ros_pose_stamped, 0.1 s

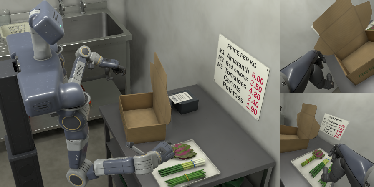R 419 -248 165, 25 43 -87, 86 32 40, 25, tips 16 19 107, 16 75 108, 6 44 74, -10 40 66, -21 39 60. L 453 365 202, 33 -10 -94, -90 27 -34, 26, tips 17 -18 106, 16 -75 107, 6 -44 74, -10 -40 66, -21 -39 60. Base. Camera -117 -1287 1247, 33 77 -55, 92 -39 0
right_pose: {position: {x: 0.4194, y: -0.2485, z: 0.1653}, orientation: {x: -0.525, y: -0.811, z: -0.257, w: 0.014}}
right_gripper: {position: 0.0248}
right_thumb: {thumb_x: 0.0160, thumb_y: 0.0193, thumb_z: 0.1067}
right_index: {index_x: 0.0164, index_y: 0.0746, index_z: 0.1075}
right_middle: {middle_x: 0.0063, middle_y: 0.0437, middle_z: 0.0743}
right_ring: {ring_x: -0.0098, ring_y: 0.0402, ring_z: 0.0661}
right_little: {little_x: -0.0213, little_y: 0.0391, little_z: 0.0599}
left_pose: {position: {x: 0.4525, y: 0.3649, z: 0.2023}, orientation: {x: -0.589, y: 0.790, z: -0.138, w: 0.103}}
left_gripper: {position: 0.0262}
left_thumb: {thumb_x: 0.0166, thumb_y: -0.0184, thumb_z: 0.1064}
left_index: {index_x: 0.0163, index_y: -0.0754, index_z: 0.1074}
left_middle: {middle_x: 0.0064, middle_y: -0.0437, middle_z: 0.0738}
left_ring: {ring_x: -0.0098, ring_y: -0.0402, ring_z: 0.0664}
left_little: {little_x: -0.0209, little_y: -0.0392, little_z: 0.0595}
base: {forward: 0.0000, left: 0.0000, turn_left: 0.000}

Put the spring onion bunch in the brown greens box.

right_pose: {position: {x: 0.4344, y: -0.2441, z: 0.1553}, orientation: {x: -0.474, y: -0.851, z: -0.228, w: -0.010}}
right_gripper: {position: 0.0249}
right_thumb: {thumb_x: 0.0159, thumb_y: 0.0198, thumb_z: 0.1064}
right_index: {index_x: 0.0157, index_y: 0.0745, index_z: 0.1076}
right_middle: {middle_x: 0.0063, middle_y: 0.0436, middle_z: 0.0749}
right_ring: {ring_x: -0.0105, ring_y: 0.0402, ring_z: 0.0658}
right_little: {little_x: -0.0210, little_y: 0.0392, little_z: 0.0601}
left_pose: {position: {x: 0.4615, y: 0.4012, z: 0.1925}, orientation: {x: -0.599, y: 0.782, z: -0.137, w: 0.104}}
left_gripper: {position: 0.0260}
left_thumb: {thumb_x: 0.0166, thumb_y: -0.0182, thumb_z: 0.1064}
left_index: {index_x: 0.0162, index_y: -0.0747, index_z: 0.1075}
left_middle: {middle_x: 0.0057, middle_y: -0.0437, middle_z: 0.0736}
left_ring: {ring_x: -0.0098, ring_y: -0.0402, ring_z: 0.0665}
left_little: {little_x: -0.0206, little_y: -0.0392, little_z: 0.0595}
